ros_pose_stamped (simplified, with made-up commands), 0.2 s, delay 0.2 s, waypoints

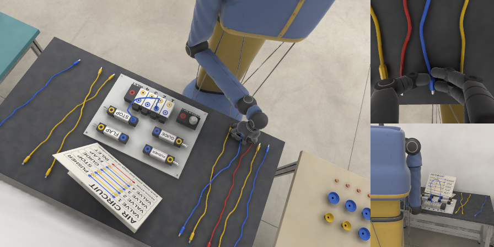R 486 24 6, -1 1 -100, -41 -91 -1, 4, tips 0 -16 158, 15 6 160, -15 15 160. Base. Camera 882 -366 1251, -33 7 -94, -8 99 10
pose: {position: {x: 0.4861, y: 0.0238, z: 0.0060}, orientation: {x: -0.977, y: 0.211, z: 0.004, w: 0.004}}
gripper: {position: 0.0039}
thumb: {thumb_x: 0.0000, thumb_y: -0.0157, thumb_z: 0.1577}
index: {index_x: 0.0152, index_y: 0.0061, index_z: 0.1601}
middle: {middle_x: -0.0152, middle_y: 0.0154, middle_z: 0.1599}
base: {forward: 0.0000, left: 0.0000, turn_left: 0.000}

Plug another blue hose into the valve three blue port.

pose: {position: {x: 0.4670, y: 0.0123, z: 0.0460}, orientation: {x: -0.977, y: 0.211, z: 0.004, w: 0.005}}
gripper: {position: 0.0000}
thumb: {thumb_x: 0.0000, thumb_y: -0.0075, thumb_z: 0.1542}
index: {index_x: 0.0152, index_y: -0.0012, index_z: 0.1570}
middle: {middle_x: -0.0152, middle_y: 0.0073, middle_z: 0.1569}
base: {forward: 0.0000, left: -0.0003, turn_left: 0.001}
